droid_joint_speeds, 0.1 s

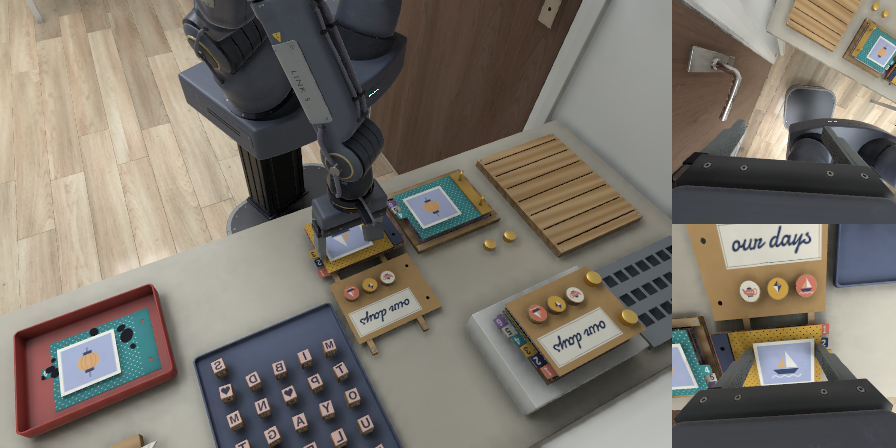R joints -3 36 -14 118 -26 27 35, 395 -249 33, 0 0 -100, -35 -94 0, 89. L joints 3 -17 10 109 -17 90 7, 273 269 355, 0 0 -100, 0 -100 0, 110. Torso joints 501. Base. Camera 677 -570 668, -41 42 -81, 71 70 1

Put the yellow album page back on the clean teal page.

[0.00, 0.00, 0.00, 0.00, 0.00, 0.00, 0.00, 0.30, 0.00, 0.00, 0.00, 0.00, 0.00, 0.00, 0.00, 0.00, 0.000, 0.000, 0.000, 0.00]
